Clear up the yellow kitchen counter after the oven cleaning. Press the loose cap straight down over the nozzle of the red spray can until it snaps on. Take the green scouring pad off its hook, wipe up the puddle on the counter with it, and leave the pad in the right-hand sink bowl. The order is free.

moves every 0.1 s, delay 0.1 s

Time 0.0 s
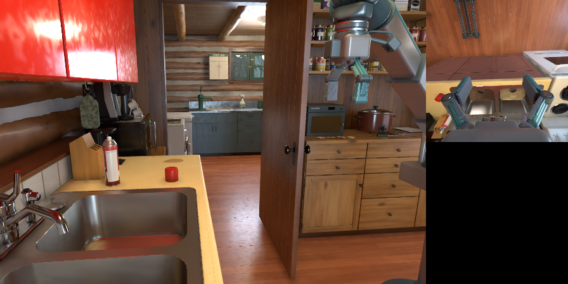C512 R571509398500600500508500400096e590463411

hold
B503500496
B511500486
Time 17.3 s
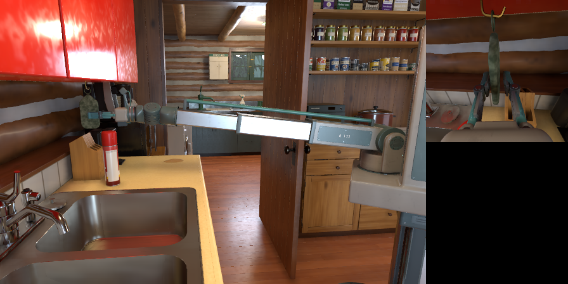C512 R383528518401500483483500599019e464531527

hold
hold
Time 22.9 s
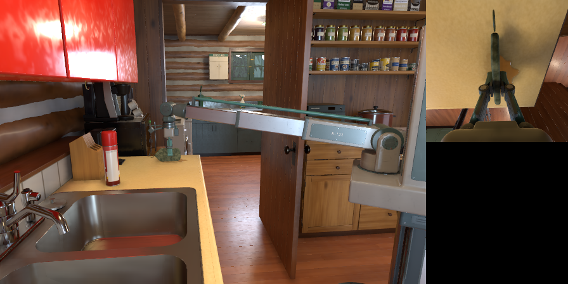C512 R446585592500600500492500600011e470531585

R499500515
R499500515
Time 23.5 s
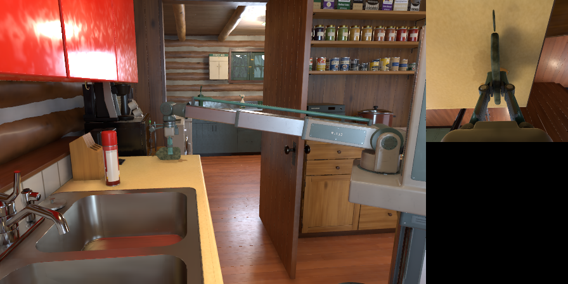C512 R445585600500600500492500600011e469531592

R499500514
R499500514
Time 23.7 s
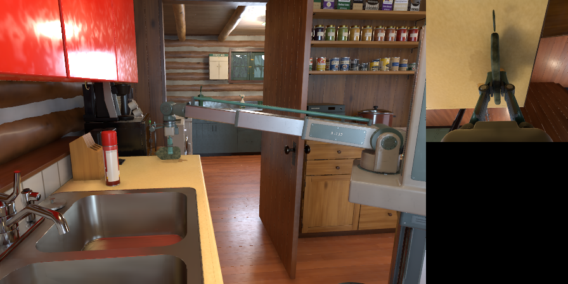C512 R445585601500600500492500600011e469531593

R498500515
R498500515
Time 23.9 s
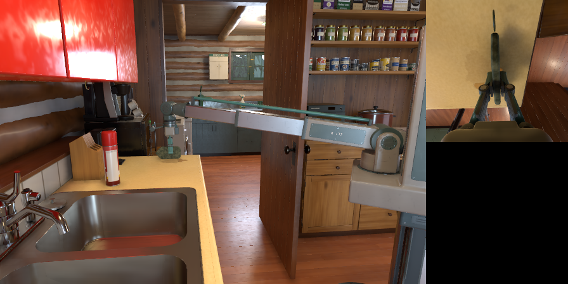C512 R445585604500600500492500600011e468531595

R498500514
R499500514
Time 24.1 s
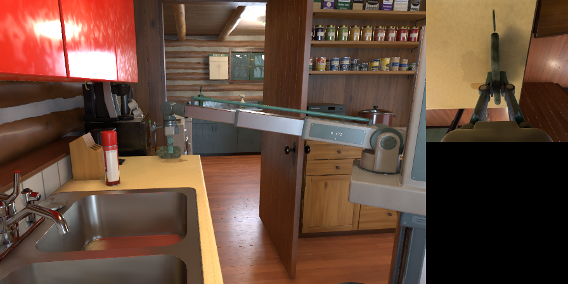C512 R445585606500600500492500600011e468531597

R499500514
R499500514
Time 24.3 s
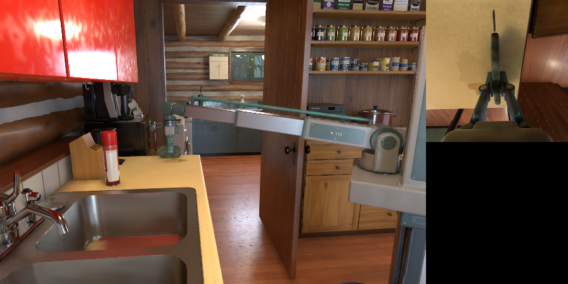C512 R444585609500600500492500600011e468531600

R499500514
R498500514
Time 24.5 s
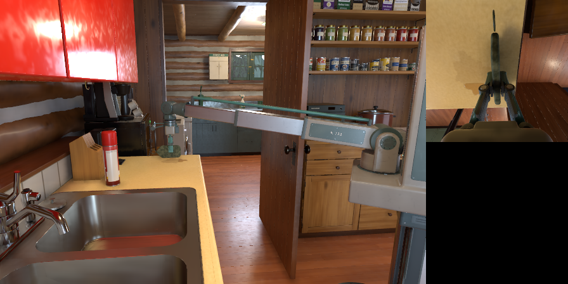C512 R444585611500600500492500600011e468531602

R498500514
R499500510
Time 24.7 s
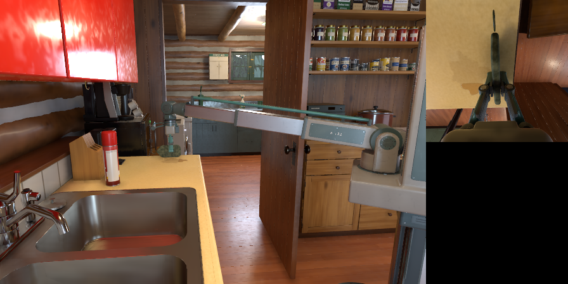C512 R444585613500600500492500600011e467531603

hold
hold
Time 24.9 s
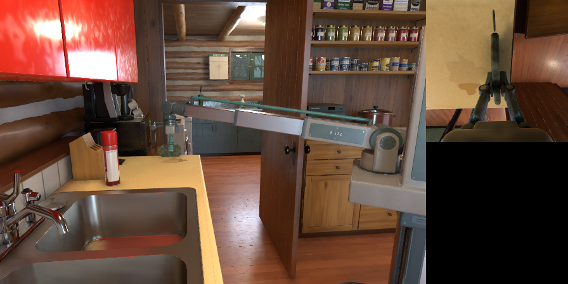C512 R444585615500600500492500600011e467531605

hold
R509500494
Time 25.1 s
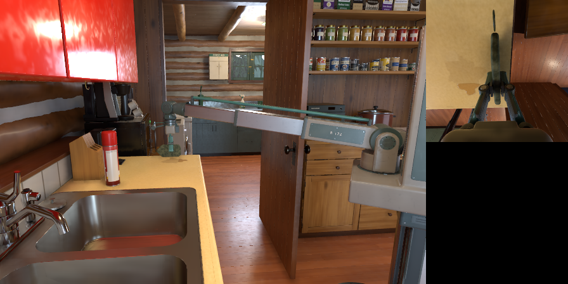C512 R444585615500600500492500600011e467531605

R518500488
R526500482
